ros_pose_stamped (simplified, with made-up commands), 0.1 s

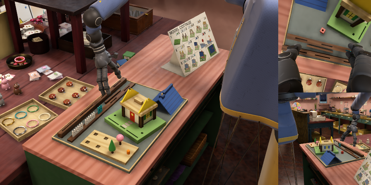R 729 -96 116, -34 4 -94, 1 100 4, 148, tips 0 -86 177, 15 85 178, -15 84 178. Camera 95 1303 1107, 27 -78 -57, -94 -33 0
pose: {position: {x: 0.7287, y: -0.0957, z: 0.1162}, orientation: {x: -0.002, y: -0.985, z: -0.022, w: 0.171}}
gripper: {position: 0.1484}
thumb: {thumb_x: 0.0000, thumb_y: -0.0864, thumb_z: 0.1769}
index: {index_x: 0.0152, index_y: 0.0848, index_z: 0.1783}
middle: {middle_x: -0.0152, middle_y: 0.0843, middle_z: 0.1783}

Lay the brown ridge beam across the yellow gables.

pose: {position: {x: 0.7323, y: -0.1098, z: 0.0836}, orientation: {x: -0.050, y: -0.982, z: -0.027, w: 0.182}}
gripper: {position: 0.1480}
thumb: {thumb_x: 0.0000, thumb_y: -0.0861, thumb_z: 0.1770}
index: {index_x: 0.0152, index_y: 0.0847, index_z: 0.1784}
middle: {middle_x: -0.0152, middle_y: 0.0842, middle_z: 0.1784}
